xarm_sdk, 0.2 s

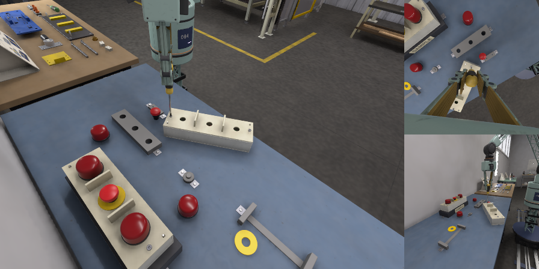R 645 -555 236, 1 0 -100, -74 67 -1, 31. Base. Camera 1085 -895 569, -43 53 -74, 72 69 8
arm.set_servo_cartesian([644.7, -554.9, 236.0, -179.6, 0.2, -132.1])
arm.set_gripper_position(148)
base.move(0.0, 0.0, 0.0)

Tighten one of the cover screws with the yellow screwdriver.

arm.set_servo_cartesian([644.9, -553.9, 233.0, -180.0, -0.1, -152.1])
arm.set_gripper_position(99)
base.move(0.1, 0.0, 0.0)
